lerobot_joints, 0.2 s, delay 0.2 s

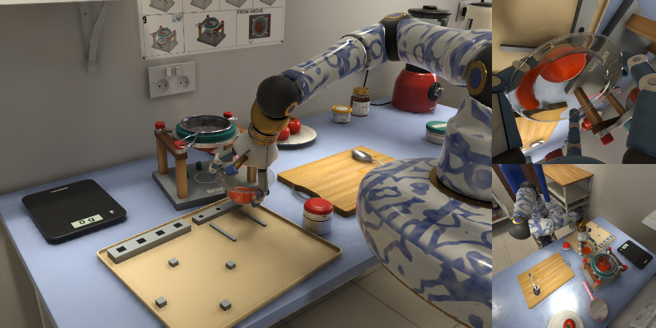R joints 37 88 75 128 -126 86 109, 499 114 85, 47 -12 -87, 85 -20 49, 111, tips 0 -60 147, 61 34 147, -53 31 147. Torso joints 578. Base. Camera -169 693 526, 69 -60 -42, -65 -76 1
{"j1.pos": 36.5, "j2.pos": 87.8, "j3.pos": 75.3, "j4.pos": 127.6, "j5.pos": -125.6, "j6.pos": 86.0, "j7.pos": 109.1, "grip.pos": 78, "thumb_x.pos": 0.0, "thumb_y.pos": -59.6, "thumb_z.pos": 146.8, "index_x.pos": 60.8, "index_y.pos": 33.7, "index_z.pos": 147.4, "middle_x.pos": -53.0, "middle_y.pos": 31.0, "middle_z.pos": 146.7, "t1.pos": 578.2, "forward.pos": 0.0, "left.pos": 0.0, "turn_left.pos": 0.0}

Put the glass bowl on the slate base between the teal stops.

{"j1.pos": 33.8, "j2.pos": 88.9, "j3.pos": 74.8, "j4.pos": 126.0, "j5.pos": -127.0, "j6.pos": 86.3, "j7.pos": 110.4, "grip.pos": 68, "thumb_x.pos": 0.0, "thumb_y.pos": -46.4, "thumb_z.pos": 146.8, "index_x.pos": 38.2, "index_y.pos": 21.1, "index_z.pos": 148.7, "middle_x.pos": -31.9, "middle_y.pos": 18.0, "middle_z.pos": 146.7, "t1.pos": 579.9, "forward.pos": 0.1, "left.pos": 0.2, "turn_left.pos": 0.0}
